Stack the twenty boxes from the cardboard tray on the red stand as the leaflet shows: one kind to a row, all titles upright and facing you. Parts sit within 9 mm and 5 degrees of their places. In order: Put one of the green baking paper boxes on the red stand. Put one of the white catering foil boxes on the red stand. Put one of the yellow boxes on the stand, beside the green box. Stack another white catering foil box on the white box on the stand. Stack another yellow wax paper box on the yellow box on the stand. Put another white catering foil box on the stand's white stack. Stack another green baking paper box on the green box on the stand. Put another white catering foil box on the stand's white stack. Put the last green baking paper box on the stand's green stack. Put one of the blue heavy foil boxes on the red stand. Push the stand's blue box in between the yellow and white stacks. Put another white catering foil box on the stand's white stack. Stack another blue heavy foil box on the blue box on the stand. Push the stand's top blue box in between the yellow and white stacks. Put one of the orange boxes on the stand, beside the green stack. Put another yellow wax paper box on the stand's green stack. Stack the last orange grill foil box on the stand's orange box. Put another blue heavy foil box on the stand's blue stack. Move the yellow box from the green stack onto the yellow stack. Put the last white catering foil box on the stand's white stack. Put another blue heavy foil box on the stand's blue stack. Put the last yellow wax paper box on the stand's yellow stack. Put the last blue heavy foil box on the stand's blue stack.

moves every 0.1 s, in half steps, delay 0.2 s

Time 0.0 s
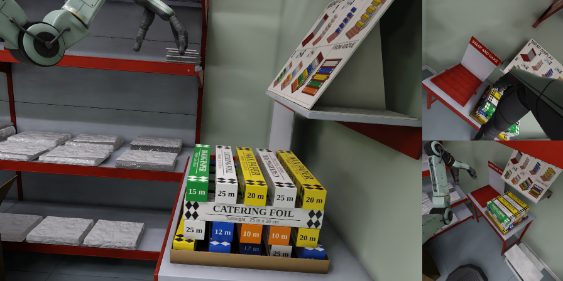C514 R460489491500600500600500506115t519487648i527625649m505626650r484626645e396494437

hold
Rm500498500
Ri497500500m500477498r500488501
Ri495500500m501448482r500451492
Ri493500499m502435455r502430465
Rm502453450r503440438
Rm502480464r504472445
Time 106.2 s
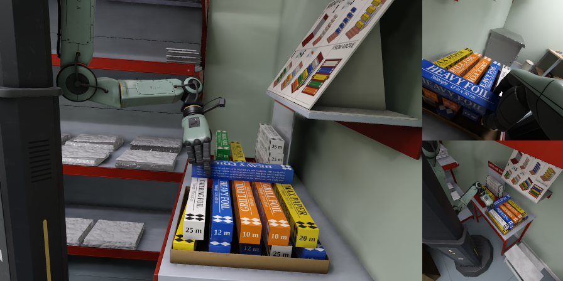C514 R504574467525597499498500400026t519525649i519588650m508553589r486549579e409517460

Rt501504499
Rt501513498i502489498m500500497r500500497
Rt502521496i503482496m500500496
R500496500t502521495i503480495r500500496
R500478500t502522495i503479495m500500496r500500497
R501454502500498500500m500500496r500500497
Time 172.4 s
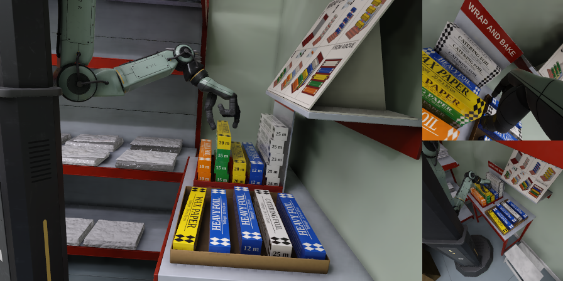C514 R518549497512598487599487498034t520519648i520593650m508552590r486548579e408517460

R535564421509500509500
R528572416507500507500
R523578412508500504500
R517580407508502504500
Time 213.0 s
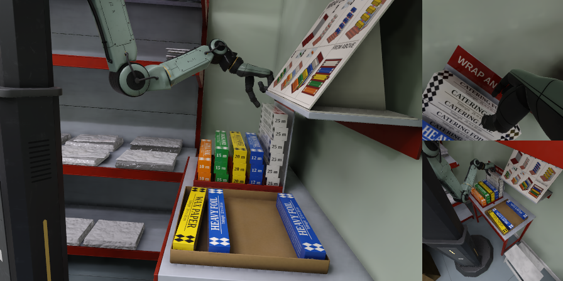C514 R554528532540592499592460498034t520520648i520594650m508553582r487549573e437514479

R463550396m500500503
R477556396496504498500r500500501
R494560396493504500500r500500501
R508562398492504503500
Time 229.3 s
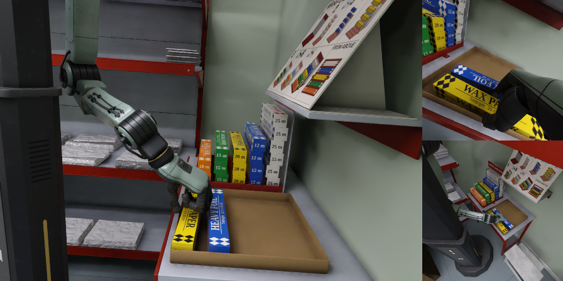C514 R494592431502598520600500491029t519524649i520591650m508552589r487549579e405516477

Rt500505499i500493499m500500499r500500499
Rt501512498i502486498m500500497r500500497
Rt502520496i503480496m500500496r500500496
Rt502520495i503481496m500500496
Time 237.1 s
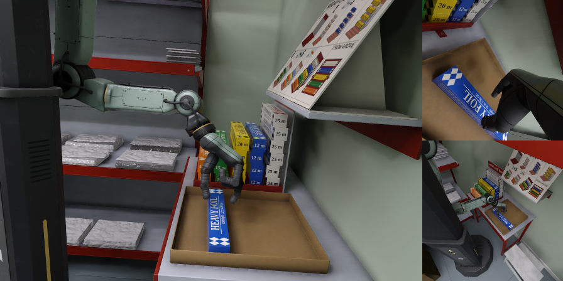C514 R512585433491592461599510501034t519519649i520593650m508552590r487548579e404516467

hold
R500500500
R498514501498502501500i500499500
R496536501
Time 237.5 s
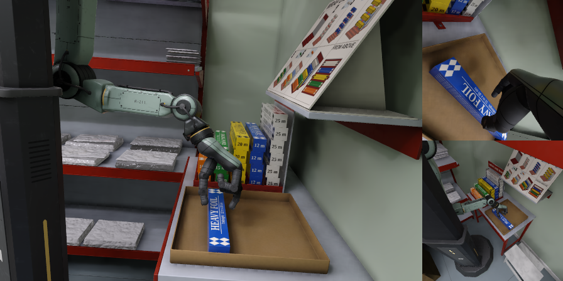C514 R512585432492591460600510502034t519519649i520593650m508552590r487548579e404516467

R497542500498500501500
R498534501
R500520500
R500508500
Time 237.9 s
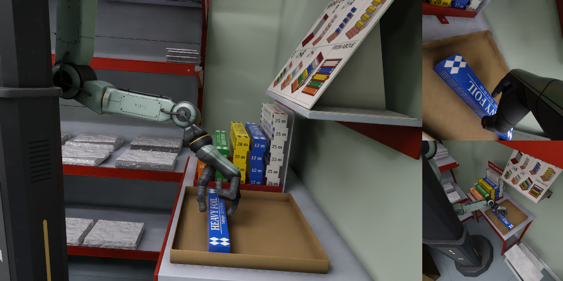C514 R511592432491591459599511501034t519519649i520593650m508552590r487548579e405516467

R500502500
hold
hold
Rt501504500i500496500
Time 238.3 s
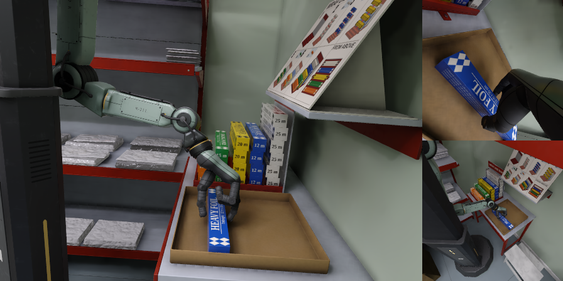C514 R512594432491591459599511501034t519519649i520593650m508552590r487548579e405516467

Ri500495500
Rt500505500i500495500
Rt500504500i500495500
Rt500504500i500495500
Rt500504500i499500500
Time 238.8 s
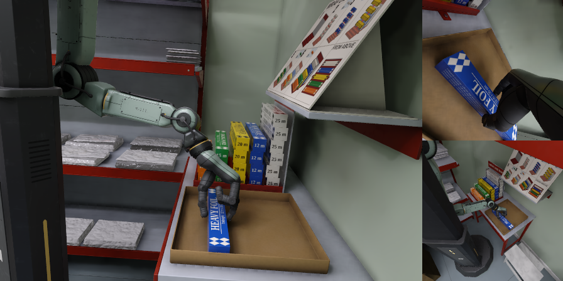C514 R512594432491591459599511501026t520524649i520588650m508552590r487548579e405516467

Ri500495499m500500499
Rt500509498i501488497m500500496r500501497
Rt501515497i502482496r500500496
Rt501515497m500500496
R500484500t501516497i502483497m500500496r500500497
R498460501m500500496r500500497
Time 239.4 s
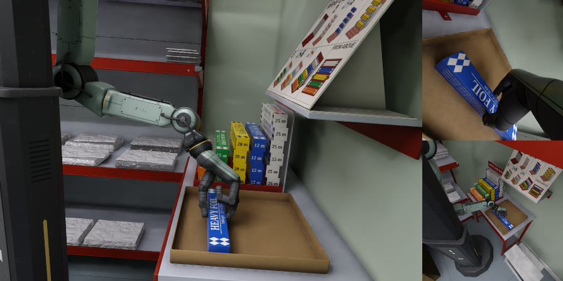C514 R512594432491591459599511501024t520526649i520586650m508553586r487549576e405516467

R501444502m500500496r500500497
R502442503500498500500m500500496r500501497
R508442511500488503500m500500496r500501497
R513438525498474504500
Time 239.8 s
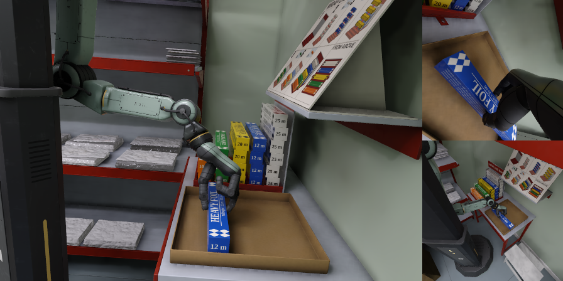C514 R512586432491591459599510501024t520525649i519585650m508553581r487549573e403516467

R511434539498460504500m500501497r500501497
R500434549498450504500
R491436556498444504500
R483442559495442503500r500501499
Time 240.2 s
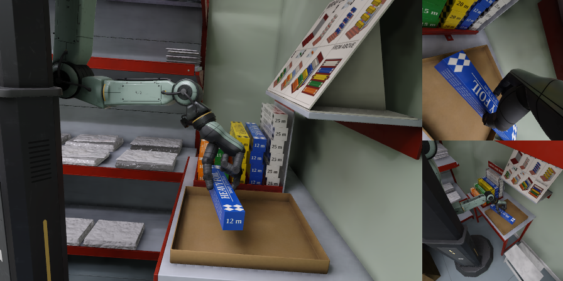C514 R514574437497590456597512519024t520525649i519585650m508553577r487550570e402516467

R481450560495442503500
R483458562495444503500
R484462563494444502500
R485464565491442501500
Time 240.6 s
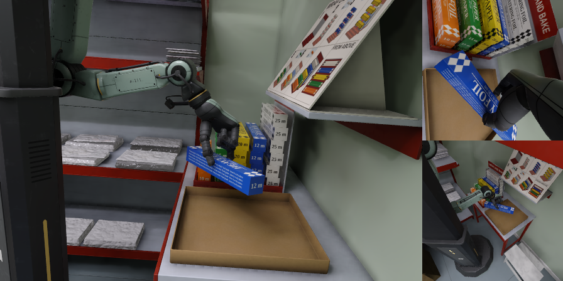C514 R511560451517588456577517562025t520525649i519585650m508554576r487551568e397515467

R488466565491444501500
R490470566491444501500
R494472568491442501500
R497474571490444503500
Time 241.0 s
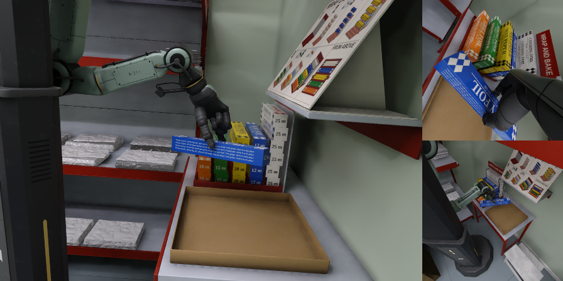C514 R509553464532585459549522584025t520525649i519585650m508554576r487551568e396515466

R501478573488444501500
R505478573488444501500
R510480572488444501500
R515482576490444500500
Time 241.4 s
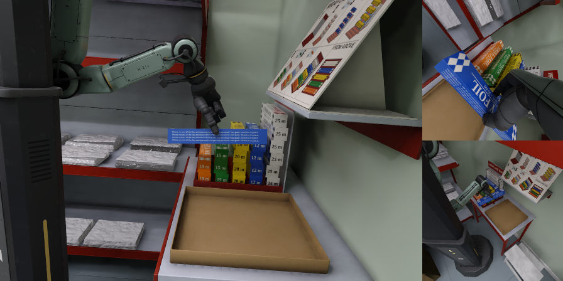C514 R508546482549582470505531595025t520526649i519585650m508554576r487551568e404516463

R520484576490444500500
R525484576488442501500
R529486575488442501500
R535488576489444498500
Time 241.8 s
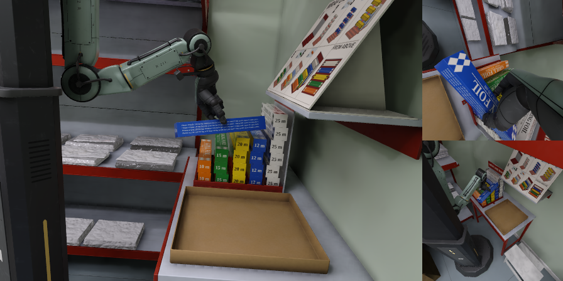C514 R512543498559579486466540585025t520526649i519585650m508554576r487551568e419517465

R540490577490444497500
R545490576492444499500
R550490573492444499500
R557492570490444497500
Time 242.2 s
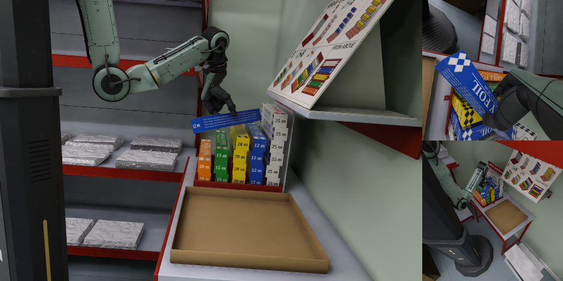C514 R520540516562578506435548559025t520526649i519585650m508554576r487551568e437515472

R563496563493444497500
R568498557495444496500
R565498542497450495500
R552498522499462496500
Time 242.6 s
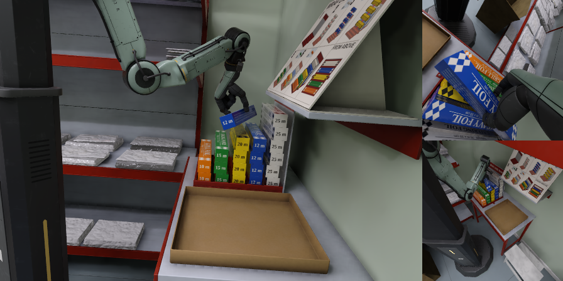C514 R531540530558578524419552527025t520526649i519586650m508554576r487551568e452510480

R532498507500478497500
R510498500
hold
hold
